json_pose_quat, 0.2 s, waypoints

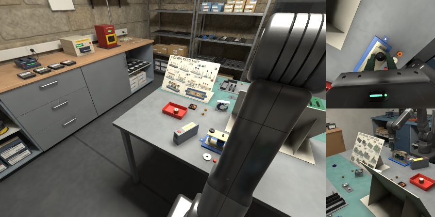R 465 -74 106, 0 0 -100, -77 -64 0, 31. Base. Camera -96 46 625, 67 42 -61, 53 -85 0
{"arm": {"position": [0.465, -0.074, 0.106], "rotation": [0.001, 0.906, -0.423, -0.002], "gripper": 0.031}, "base": [0.000, 0.000, 0.000]}

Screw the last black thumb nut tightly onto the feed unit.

{"arm": {"position": [0.466, -0.074, 0.106], "rotation": [0.001, 0.930, -0.368, -0.002], "gripper": 0.000}}
